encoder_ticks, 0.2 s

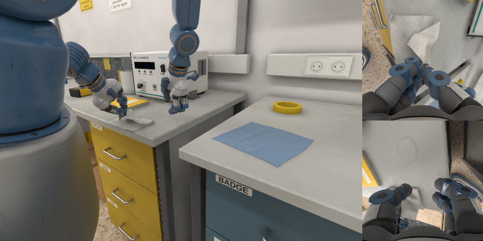R joints 30 36 -2 115 45 9 73, 454 -335 959, 37 19 -91, -80 -42 -42, 37, tips 0 -30 116, 15 29 117, -15 30 117. L joints 8 80 44 107 48 -45 78, 469 -164 944, 43 -43 -79, 59 -53 61, 0, tips 0 4 116, 16 -10 120, -17 -9 120. Torso joints 298. Camera -198 -318 1135, 93 -7 -35, -9 -100 -4
2390,2454,2021,3358,2557,2147,2884,37,0,-30,116,15,29,117,-15,30,117,2138,2958,2549,3266,2589,1535,2933,0,0,4,116,16,-10,120,-17,-9,120,298

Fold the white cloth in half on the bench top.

2618,2456,2265,3438,2592,2031,2790,29,0,-26,116,15,24,117,-15,25,117,2152,2960,2551,3270,2571,1556,2928,0,0,-3,112,16,-4,118,-15,-3,118,298
